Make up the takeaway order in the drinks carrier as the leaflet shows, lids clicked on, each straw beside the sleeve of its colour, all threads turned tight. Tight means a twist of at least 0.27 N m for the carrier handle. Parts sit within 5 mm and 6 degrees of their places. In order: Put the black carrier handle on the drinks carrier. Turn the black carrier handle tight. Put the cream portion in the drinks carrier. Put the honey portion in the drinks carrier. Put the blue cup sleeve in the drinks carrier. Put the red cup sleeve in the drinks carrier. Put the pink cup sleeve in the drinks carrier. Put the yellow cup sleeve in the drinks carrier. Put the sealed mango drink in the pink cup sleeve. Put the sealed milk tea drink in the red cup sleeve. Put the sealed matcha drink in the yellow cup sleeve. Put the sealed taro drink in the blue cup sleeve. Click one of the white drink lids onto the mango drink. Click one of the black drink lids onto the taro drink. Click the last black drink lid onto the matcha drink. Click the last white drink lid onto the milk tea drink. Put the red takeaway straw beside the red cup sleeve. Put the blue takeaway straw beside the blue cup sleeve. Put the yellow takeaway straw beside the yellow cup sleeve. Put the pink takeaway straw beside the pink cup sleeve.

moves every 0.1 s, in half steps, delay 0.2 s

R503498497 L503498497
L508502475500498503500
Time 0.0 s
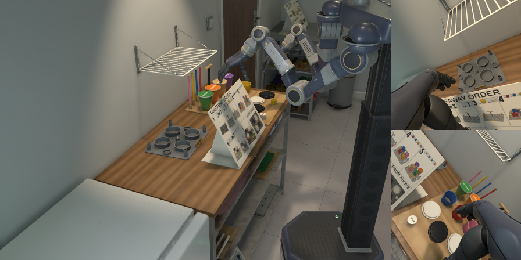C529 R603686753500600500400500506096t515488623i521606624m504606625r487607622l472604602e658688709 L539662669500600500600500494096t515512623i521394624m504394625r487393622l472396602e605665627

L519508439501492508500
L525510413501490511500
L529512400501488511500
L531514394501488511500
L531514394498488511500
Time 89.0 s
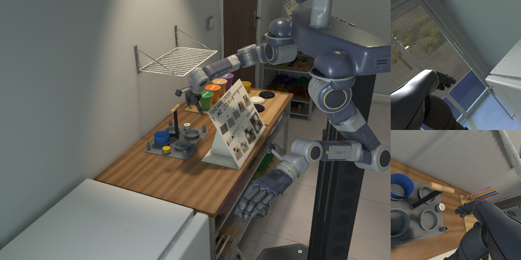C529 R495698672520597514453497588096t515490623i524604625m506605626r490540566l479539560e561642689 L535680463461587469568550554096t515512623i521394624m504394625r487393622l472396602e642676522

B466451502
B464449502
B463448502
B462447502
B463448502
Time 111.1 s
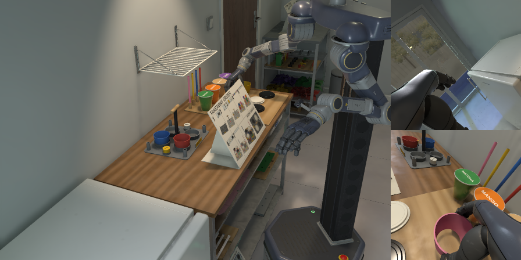C529 R551729785508594467403500476072t515505625i524592626m506591625r490542556l478542551e620651761 L574680537461587468567550555096t515512623i521394624m504394625r487393622l472396602e679677596

R442462426498504501500e509488506
R442466423498508501500
R444468419501508502500
R451476415501510502500
R456486411498512501500
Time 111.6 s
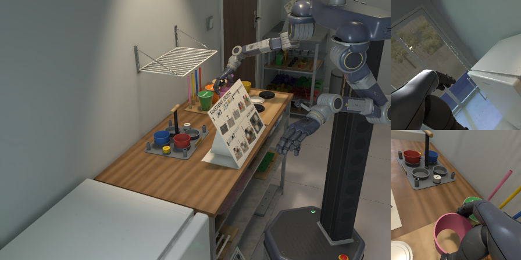C529 R534719765508594467403501478072t515505625i524592626m506591625r490542556l478542551e623648763 L574679537461587468567550555096t515512623i521394624m504394625r487393622l472396602e679677596

R460498408498514501500e490496503
R462508407500518500500e482490506
R457514410500520500500e466490505
R451518415501520502500e449488505
R443518421501522502500e428482503
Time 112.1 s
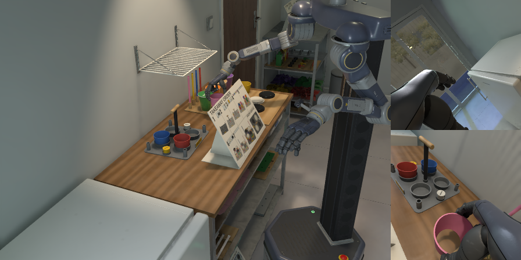C529 R522718740504594466400501491072t515505625i524592626m506591625r490542556l478542551e620647764 L574679537461587468567550555096t515512623i521394624m504394625r487393622l472396602e679677596

R433516428498524501500e415484495
R423510437498524501500e413500482
R419508445500524500500e419522467
R414506453500524500500e427534457
R411504458501524502500e428534448
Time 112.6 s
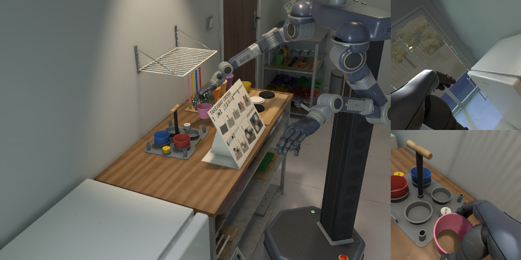C529 R502723720496594466401500512072t515505625i524592626m506591625r490542556l478542551e600644762 L574680537461587468567550555096t515512623i521394624m504394625r487393622l472396602e679677596

R409504462501524502500e423528442
R408506465500524500500e422518436
R408508468500524500500e420510427
R412512470500522500500e421504419
R426522477501520502500e433504418
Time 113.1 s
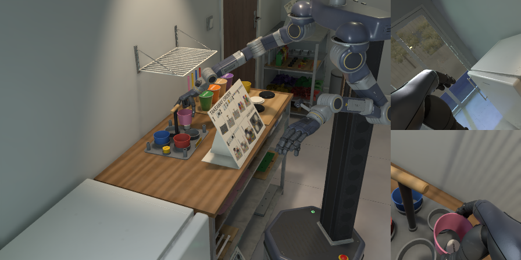C529 R476725708489594467405500532072t515505625i524592626m506591625r490542556l478542551e578651747 L574679537461587468567550555096t515512623i521394624m504394625r487393622l472396602e679677596

R445526485501516502500
R472516496500510500500
R494504502
R502500506
R504500505501502502500t500511500i501494500m499494499r500501500
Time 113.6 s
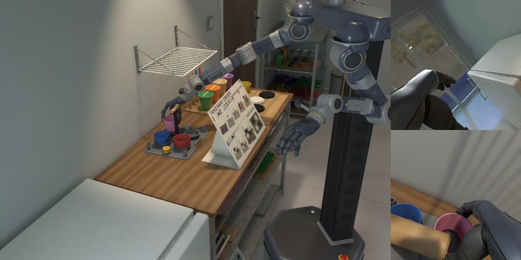C529 R461730702485594469410501544072t515505625i524592626m506591625r490542556l478542551e562652728 L574680536461587468567550555096t515512623i521394624m504394625r487393622l472396602e679676596

hold
hold
hold
hold
hold
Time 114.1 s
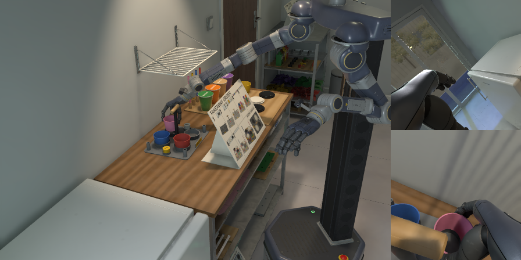C529 R461730703484594469411500545071t515505625i525591625m505590625r490543556l478542551e562652728 L574680536461587468567550555096t515512623i521394624m504394625r487393622l472396602e679676596

R502498503
hold
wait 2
R505502496
R505508496
R505522496
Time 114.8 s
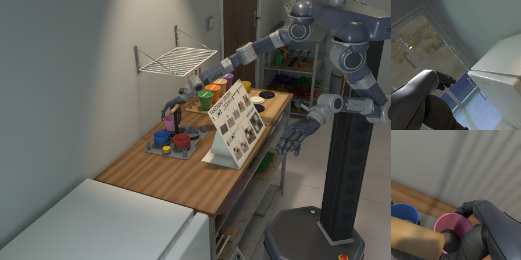C529 R461730704484594470411500545071t515505625i525591625m505590625r490543556l478542551e562652728 L574680536461587468567550555096t515512623i521394624m504394625r487393622l472396602e679676596

R503534498
R503530498
R503516500
R503506500
hold
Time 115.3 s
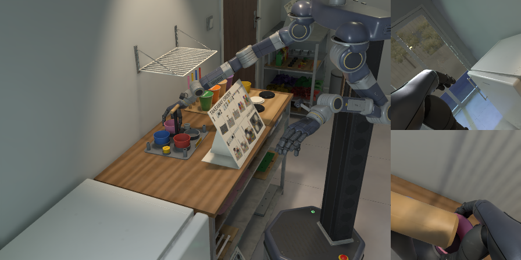C529 R461737703484594469411500545071t515505625i525591625m505590625r490543556l478542551e562655724 L574680536461587468567550555096t515512623i521394624m504394625r487393622l472396602e679676596

hold
R503498500
Rt501509500i499496500m500496500
Rt500503500i500499500m500499500
Rt500499500i500501500m500501500
Rt500498500i500502500m500502500
Rt500497500i500503500m500503500
Rt500496500i500504500m500504500
Rt500488499i500511499m500511500r500498503l500498504
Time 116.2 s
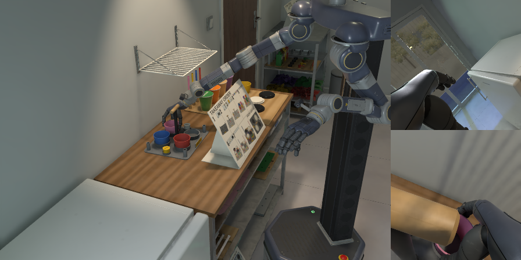C529 R461738703484594470411500545075t515503624i525593625m505592625r490543556l478542551e562655723 L574680536461587468567550555096t515512623i521394624m504394625r487393622l472396602e679676596

Rr500499503l500499503
Ri499506500m501507500r500498506l501498506
Rl501500503
Rl500500503
Rr500500502l500500502
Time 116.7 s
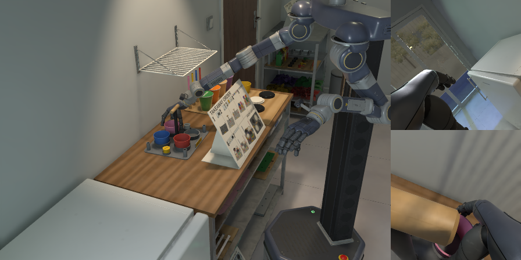C529 R461738703484594469411500545096t515490623i524605624m506603625r490542560l478540555e562655723 L574680536461587468567550555096t515512623i521394624m504394625r487393622l472396602e679676596

Rr500500502
Rr500500502
Rr500500502l500500501
hold
hold
Rl501499501
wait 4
R503494500
R504480502
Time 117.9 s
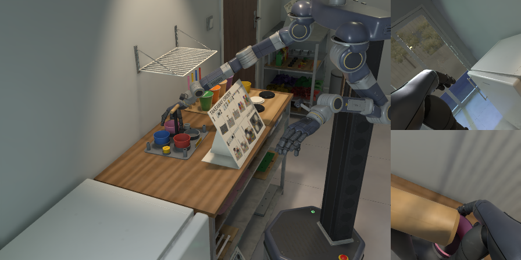C529 R461738703484594469411500545096t515490623i524604625m506604625r490541566l479539560e562655723 L574680536461587468567550555096t515512623i521394624m504394625r487393622l472396602e679676596

R507464507
R511450512502504499500
R516446515503510498500e510476545
R536458519506520495500e518482546
R558474525511528495500e529496543
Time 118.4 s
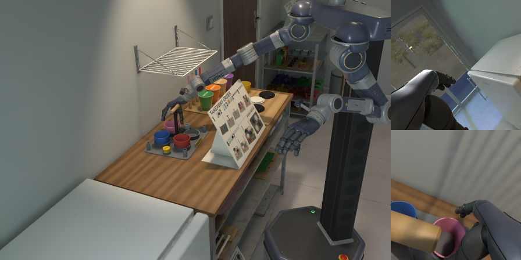C529 R462729705484594471412500547096t515490623i524604625m506604625r490541566l479539560e564653729 L574680536461587468567550555096t515512623i521394624m504394625r487393622l472396602e679676596

R576484534513532493500e538506539
R588492540514532492500e543510538
R593492546513530491500e544508537
R592488552512528489500e547504538
R590480556509524489500e551500540
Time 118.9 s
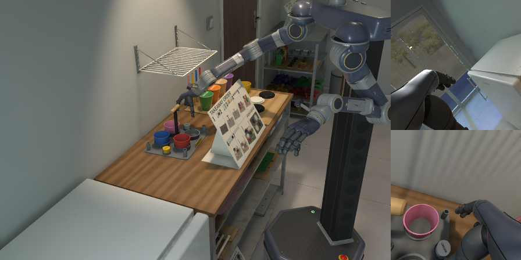C529 R481724715483598486428497569096t515490623i524604625m506604625r490541566l479539560e573652742 L574680536461587468567550555096t515512623i521394624m504394625r487393622l472396602e679677596

R585474559505520489500e555494542
R578470564503520490500e557490541
R575468569504522492500e556488536
R571472574504524492500e556488533
R569478578505526494500e553488529
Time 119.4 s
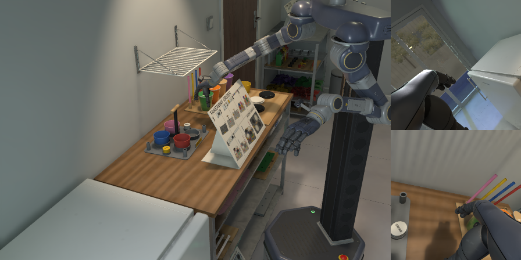C529 R504717733488599496445497584096t515490623i524604625m506604625r490541566l479539560e588652753 L574680536461587468567550555096t515512623i521394624m504394625r487393622l472396602e679677596

R566490581508528494500e550492521
R564498582508530494500e542496514
R563506583508534494500e537498510
R562510586510536493500e532500507
R560512587510534493500e530502503
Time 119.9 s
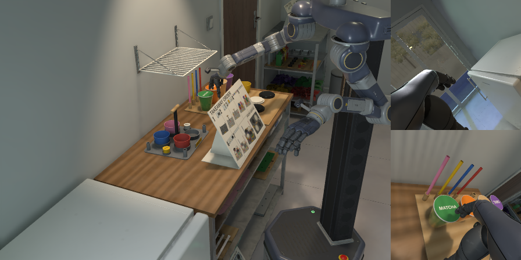C529 R522713756493600504470494595096t515490623i524604625m506604625r490541566l479539560e603649761 L574680537461587468567550555096t515512623i521394624m504394625r487393622l472396602e679677596

R559514585508532494500e528502504
R558512587504534495500e528500504
R558510587502534496500e527500503
R559508588500530497500e528498502
R559506588499530498500e530496503
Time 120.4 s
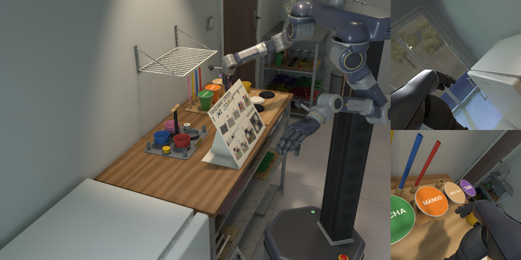C529 R539717781501599511502489599096t515490623i524604625m506604625r490541566l479539560e612649762 L574679537461587468567550555096t515512623i521394624m504394625r487393622l472396602e679677596

R560502587497530502500e525494504
R560502587495528504500e525494504
R560502590495528504500e517494503
R560504590495530504500e507496503
R560510587494530505500e500496503
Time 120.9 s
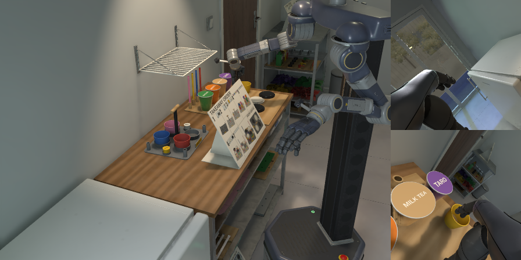C529 R555719806504600507530492595096t515490623i524604625m506604625r490541566l479539560e619648763 L574680537461587468567550555096t515512623i521394624m504394625r487393622l472396602e679677596

R557518582495532506500e488498501
R543526563496530505500
R528532539497524502500
R515522517498514501500
hold
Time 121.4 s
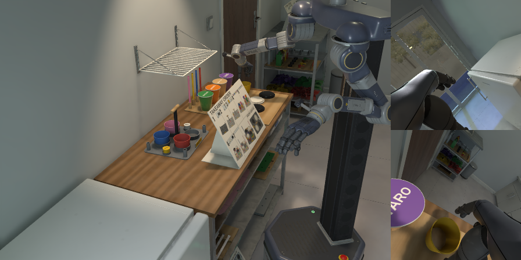C529 R569725827500600500556500583096t515490623i524604625m506604625r490541566l479539560e617648763 L575679537461587468567550555096t515512623i521394624m504394625r487393622l472396602e679677596

R500498497502500499500
hold
hold
hold
hold
hold
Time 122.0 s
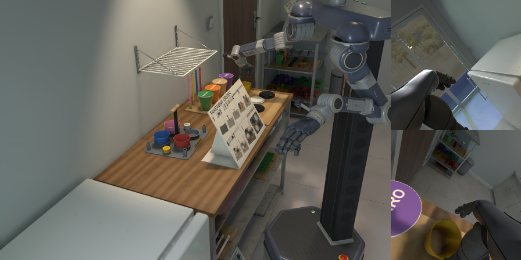C529 R570727828501600500560500580096t515490623i524604625m506604625r490541566l479539560e614649762 L574679537461587468567550555096t515512623i521394624m504394625r487393622l472396602e679677596

R500498497
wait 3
R502524496
R505548496
R505546496
R502530499501502502500
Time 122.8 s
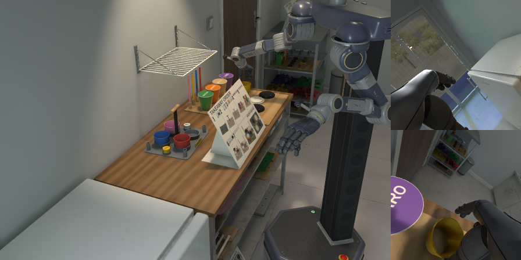C529 R570731828501600500559500580096t515490623i524604625m506604625r490541566l479539560e613650762 L575679537461587468567550555096t515512623i521394624m504394625r487393622l472396602e679677596

R502514499
R503502498500500500500
R503498498
hold
Rt500508501i500495501m500496500
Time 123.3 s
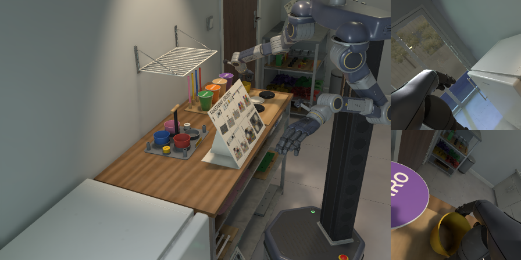C529 R570737828500600500560500580096t515490623i524604625m506604625r490541566l479539560e609653760 L574679537461587468567550555096t515512623i521394624m504394625r487393622l472396602e679677596

Rt500515501i500487501m500488500
Rt500514501i500488500m500488500
Rt500510500i500491499m500488500
Rt500501500i500503500m500501500
Rt500505501i500501501m500501500r500500499l500501499
Rt500509501i500498501m500498500r500500497l500500497
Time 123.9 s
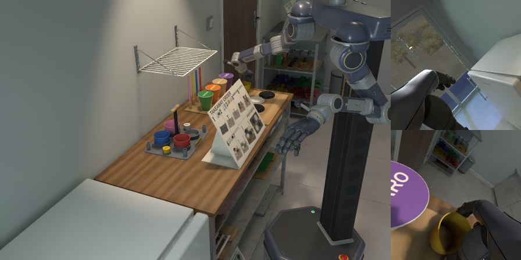C529 R570737828500600500560500580074t515503624i524592625m506592625r490541566l479539560e609653760 L574679537461587468567550555096t515512623i521394624m504394625r487393622l472396602e679677596

Ri499494501m500496500l501500497
Rt501509500i499493501m500494500r500500497l501500497
Rr500500497l501501497
R502494499t501509500
R499476496500494500500r500500497l500500498
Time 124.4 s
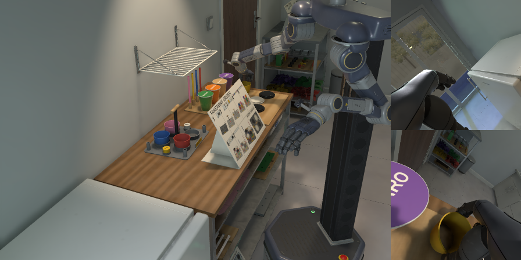C529 R570737828500600500560500580073t515505625i524594626m506592625r490541563l479539557e609653760 L574679537461587468567550555096t515512623i521394624m504394625r487393622l472396602e679677596

R496458491500488500500l500500498
R478452469501478502500r500501497l500500498e545482514
R459454443500470500500
R448470424500470500500l500501498
R440486417500472500500r499501498
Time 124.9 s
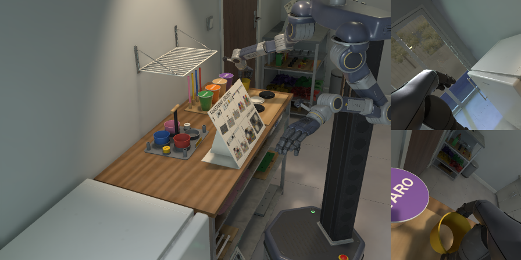C529 R567729825500600500552500586072t515505625i523593626m506592625r490541559l479540553e616650762 L574679537461587468567550555096t515512623i521394624m504394625r487393622l472396602e679677596

R441494412498470501500
R444494409498468501500e500502500
R451490412500466500500e498498501
R455484414500464500500e498498501
R459480416497464500500e498496501
